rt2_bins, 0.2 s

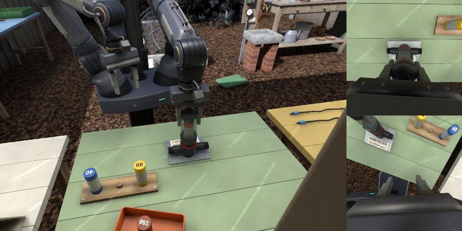R 379 -121 231, 15 4 -99, 25 -97 0, 60. L 538 36 153, 0 0 -100, -28 -96 0, 52. Base. Camera 1003 -191 559, -75 28 -60, 37 93 -2

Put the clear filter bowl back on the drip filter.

0 128 128 128 128 128 128 117 128 128 124 128 128 128 157 128 128 128
